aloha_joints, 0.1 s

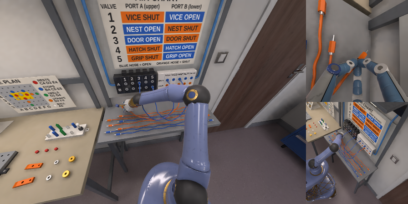R joints -154 -44 -119 104 -74 18 96, 628 251 52, 53 46 -71, 84 -41 36, 1, tips 0 -7 148, 6 5 147, -8 6 148. Torso joints 424. Base. Head -10 41. Camera 24 136 617, 74 -13 -66, -18 -98 0
[-2.686, -0.771, -2.081, 1.822, -1.293, 0.310, 1.672, 0.00, 0.000, -0.007, 0.148, 0.006, 0.005, 0.147, -0.008, 0.006, 0.148, 0.424, 0.000, 0.000, 0.000, -0.176, 0.717]

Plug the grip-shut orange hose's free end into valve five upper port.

[-2.642, -0.647, -2.028, 1.898, -1.340, 0.338, 1.867, 0.01, 0.000, 0.007, 0.141, 0.006, 0.004, 0.147, 0.010, -0.005, 0.136, 0.424, 0.000, 0.000, 0.000, -0.176, 0.717]
